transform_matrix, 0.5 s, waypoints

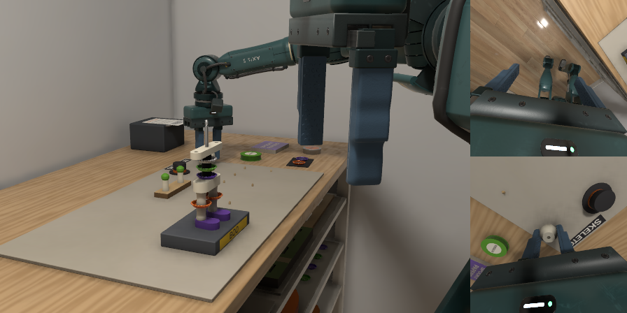R 371 -655 880, 1 0 -100, 93 37 1, 31. L 348 182 1084, 0 0 -100, 0 -100 0, 110. Base. Camera 471 535 1165, -13 -96 -24, -99 14 0
right matrix: -0.374 0.927 0.007 0.371 0.927 0.374 -0.001 -0.655 -0.004 0.006 -1.000 0.880; gripper: 0.031
left matrix: 1.000 0.000 0.000 0.348 0.000 -1.000 0.000 0.182 0.000 0.000 -1.000 1.084; gripper: 0.110
base: 0.000 0.000 0.000

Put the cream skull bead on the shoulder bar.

right matrix: -0.741 0.672 0.009 0.378 0.672 0.741 0.001 -0.605 -0.006 0.007 -1.000 0.920; gripper: 0.025
left matrix: 1.000 0.000 0.000 0.348 0.000 -1.000 0.000 0.182 0.000 0.000 -1.000 1.085
base: -0.001 0.000 0.000
